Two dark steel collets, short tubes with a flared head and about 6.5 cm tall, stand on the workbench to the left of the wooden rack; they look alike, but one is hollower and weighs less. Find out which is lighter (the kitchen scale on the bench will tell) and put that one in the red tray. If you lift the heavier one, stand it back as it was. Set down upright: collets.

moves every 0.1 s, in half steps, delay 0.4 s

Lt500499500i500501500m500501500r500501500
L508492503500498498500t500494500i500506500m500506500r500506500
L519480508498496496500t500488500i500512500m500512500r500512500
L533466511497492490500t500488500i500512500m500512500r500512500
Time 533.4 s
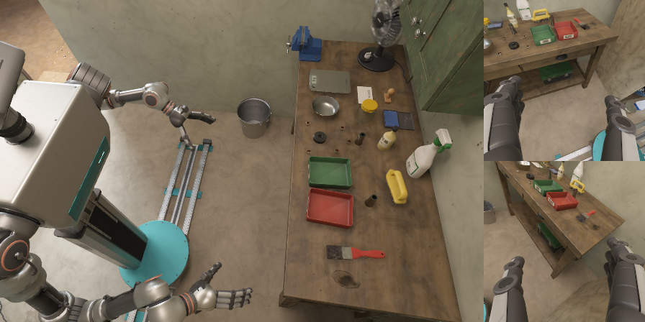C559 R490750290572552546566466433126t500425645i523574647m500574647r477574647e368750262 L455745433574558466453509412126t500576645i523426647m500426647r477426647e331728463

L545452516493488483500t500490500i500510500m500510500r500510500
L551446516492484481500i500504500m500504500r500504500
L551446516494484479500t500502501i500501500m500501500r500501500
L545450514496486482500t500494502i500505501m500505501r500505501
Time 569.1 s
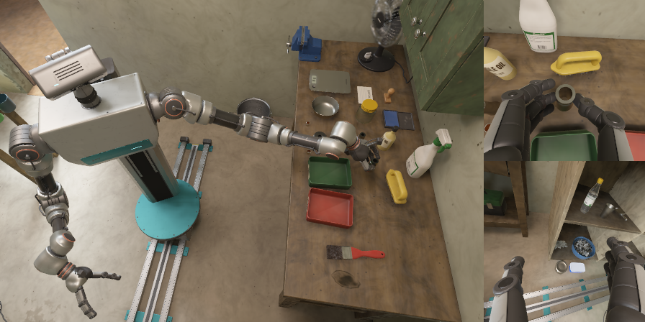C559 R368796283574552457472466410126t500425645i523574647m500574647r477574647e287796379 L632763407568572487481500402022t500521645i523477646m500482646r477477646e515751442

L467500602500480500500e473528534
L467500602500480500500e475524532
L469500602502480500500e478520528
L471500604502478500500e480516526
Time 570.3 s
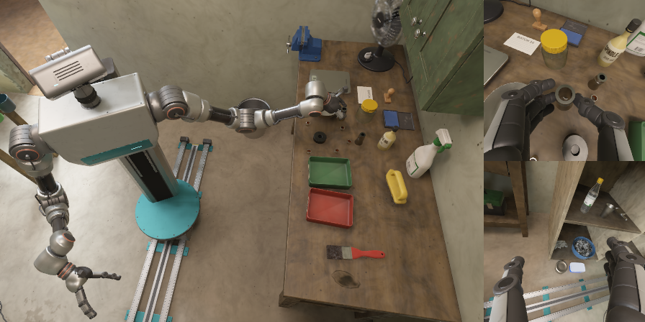C559 R368796283574552457472466410126t500425645i523574647m500574647r477574647e287796379 L612763475568572515522499403022t500521645i523477646m500482646r477477646e501766466

L497498606502482500500e506476527
L497500606502484498500e510472527
L497498606502484498500e510468527
L497498606502484500500e512462529
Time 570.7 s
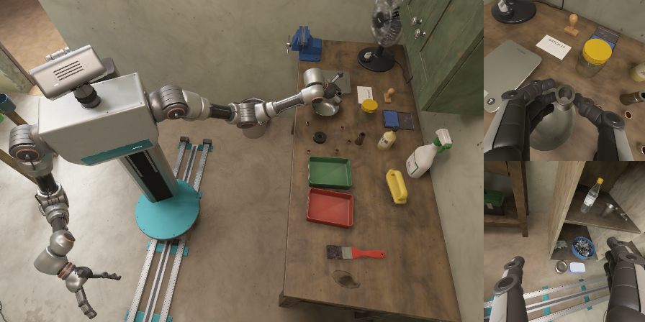C559 R368796283574552457472466410126t500425645i523574647m500574647r477574647e287796379 L610763499564572525536500407022t500521645i523477646m500482646r477477646e501763472

L497498604500486500500e511456531
L497498604500488500500e511448533
L497500606502490500500
L497514602
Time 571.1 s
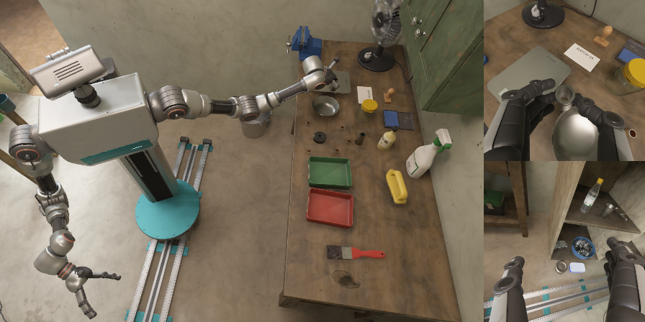C559 R368796283574552457472466410126t500425645i523574647m500574647r477574647e287795379 L610763526560572534550500413022t500521645i523477646m500482646r477477646e503756478

L498530590
L497548562
L497558532
L499552514
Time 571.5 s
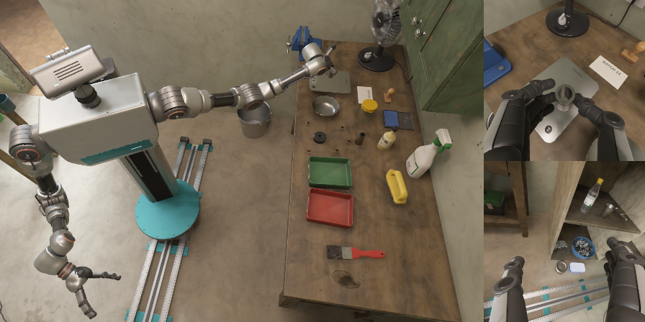C559 R368796283574552457472466410126t500425645i523574647m500574647r477574647e287796379 L609764550557573539557500418022t500521645i523477646m500482646r477477646e506744485

L500538504
L500522500
L500512500
L500506500
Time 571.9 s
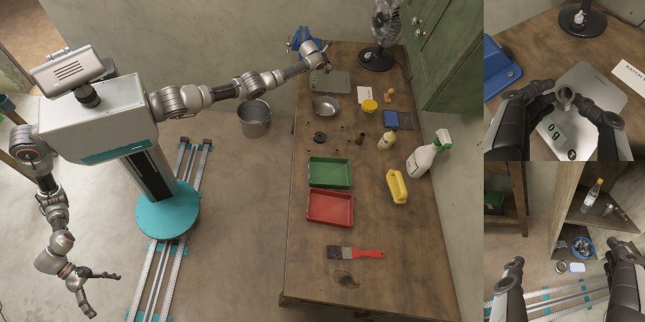C559 R368796283574552457472466410126t500425645i523574647m500574647r477574647e287796379 L609773564556573540557500418022t500521645i523477646m500482646r477477646e509733489

L498502500
hold
L500500500
hold
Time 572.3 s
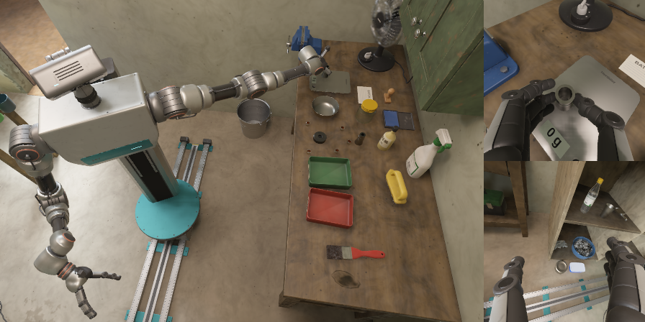C559 R368796283574552457472466410126t500425645i523574647m500574647r477574647e287796379 L609780564556572540558500418022t500521645i523477646m500482646r477477646e510731488

hold
Lt500500501m500508497
Lt500500501m500503499
Lt500500499i500499500m500499500r500499500
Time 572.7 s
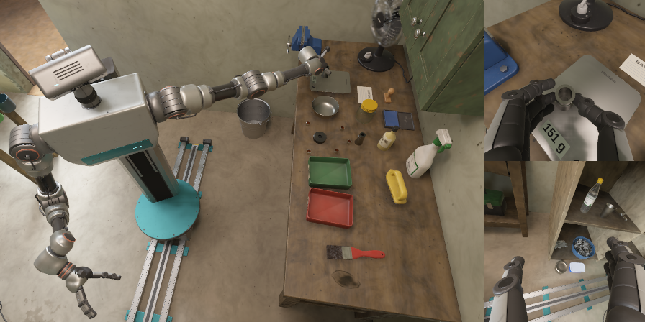C559 R368796283574552457472466410126t500425645i523574647m500574647r477574647e287796379 L609780564556572540558500418022t500521645i523477646m500482646r477477646e510731488

Lt500500499i500498500m500498500r500498500
Lt500501499i500497500m500498500r500497500
Lt500502500i500497500m500497500r500497500
Lt500507500i500494500m500493500r500494500
